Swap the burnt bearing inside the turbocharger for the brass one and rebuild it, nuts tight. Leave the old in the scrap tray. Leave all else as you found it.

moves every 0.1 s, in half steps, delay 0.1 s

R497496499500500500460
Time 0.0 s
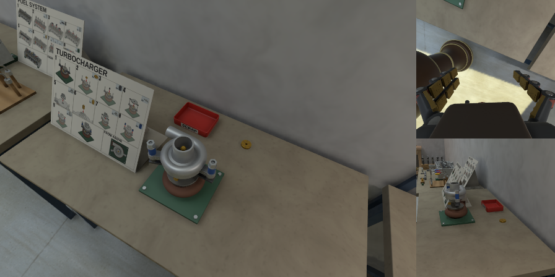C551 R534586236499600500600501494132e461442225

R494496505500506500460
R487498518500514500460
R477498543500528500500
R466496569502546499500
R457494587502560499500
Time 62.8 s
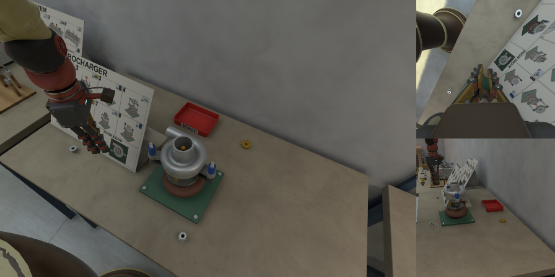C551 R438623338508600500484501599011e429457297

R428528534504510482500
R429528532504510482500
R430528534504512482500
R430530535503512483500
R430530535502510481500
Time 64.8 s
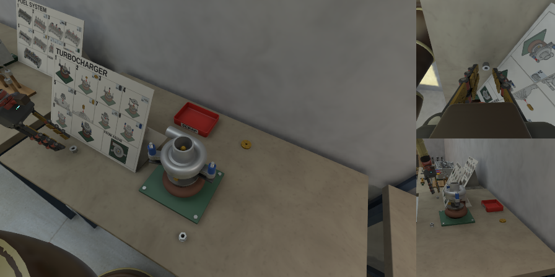C551 R388654362551586496508500600036e379505316

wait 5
R504496498
hold
hold
R503496496
hold
R506502499
R513514500
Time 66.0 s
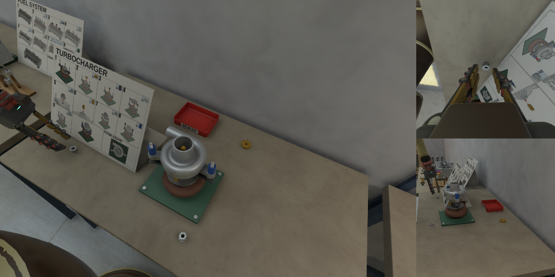C551 R389654362551586496508500600036e380505316

R520522499
R521526496
R518520495
R513514495
R508508498500500500464
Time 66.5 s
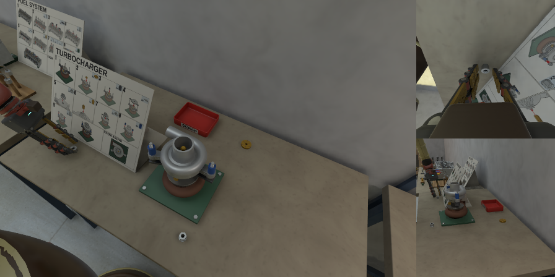C551 R393660363551586495508500600036e381509318

R505504497
R504500498
hold
hold
hold
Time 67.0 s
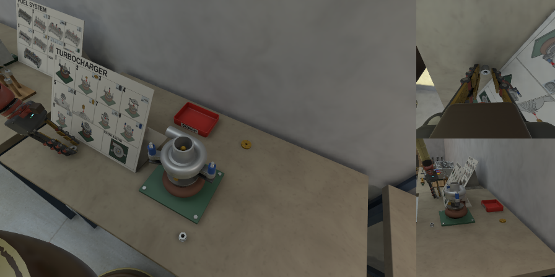C551 R394661362551586495508501600027e382510319

R502496499
hold
hold
hold
R503482496
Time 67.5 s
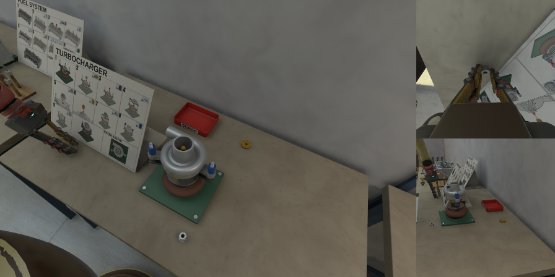C551 R394661363551586495508501600021e382510319

R503470496501500502500
R500468496502500508500
R500476491501500515500
R498486487502500526500
R497494486503500532500
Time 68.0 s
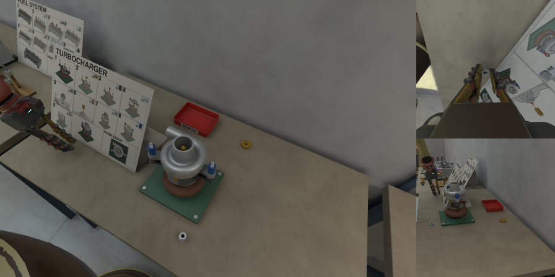C551 R393656362544590497508500600021e384503317

R498498483502500535500
R496498484503500537500
R495498482503500537500
R495498482503500537500
R496496484502500535500e545484509
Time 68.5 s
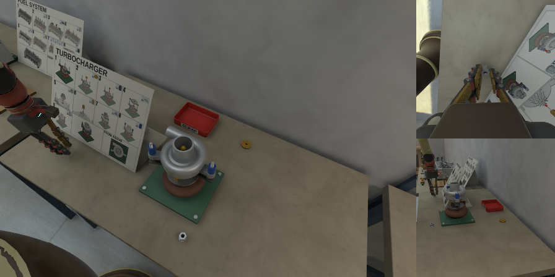C551 R392656357514599499508500600021e395493316

R499496485501500533500
R500496487501500533500
R499498485502500535500
R497498486504500534500
R496496484503500537500
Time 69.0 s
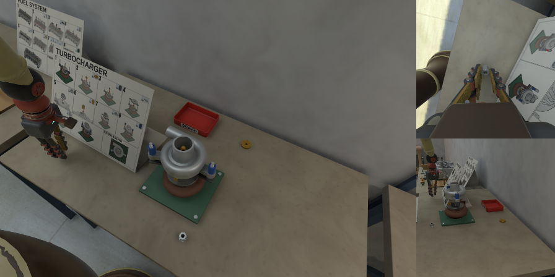C551 R391656354484599501508501600021e408490314

R495496482504500538500
R494496483504500538500
R495498487504500534500
R496500488504500529500
R495506491503500523500
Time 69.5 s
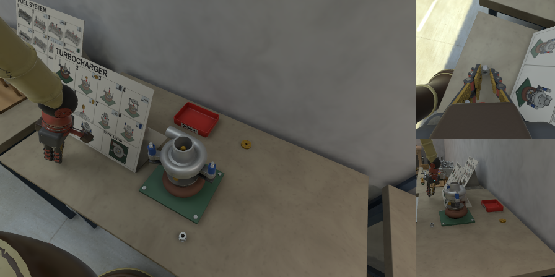C551 R390656350455589503508500600021e421499304

R499514494502500513500
R500516496501500506500
R501514497
R501508497
R503504496
